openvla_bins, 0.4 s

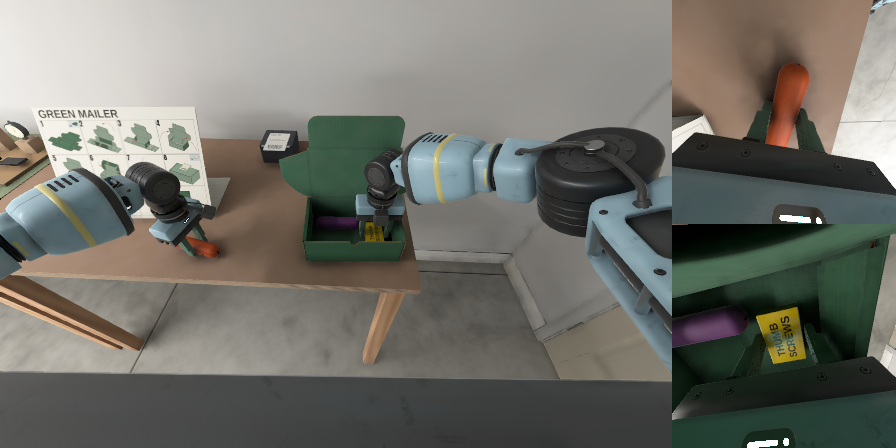R 105 24 678, -1 66 75, 100 0 1, 55. L -364 56 650, 0 66 75, -30 71 -63, 33. Base. Camera 545, 0 -66 -75

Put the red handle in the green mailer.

128 99 95 128 128 128 128 139 100 97 128 126 126 57 128 128 128
